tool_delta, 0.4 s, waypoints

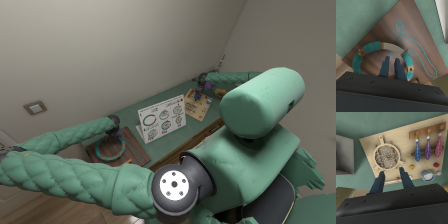R 432 960 1044, 0 100 -1, 48 1 88, 41. L -216 1021 553, 0 100 0, 97 0 -23, 15. Base. Camera 1130, 12 76 64, 99 -16 0

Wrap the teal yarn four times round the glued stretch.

R500499499 L482498555500500499500 B500500500
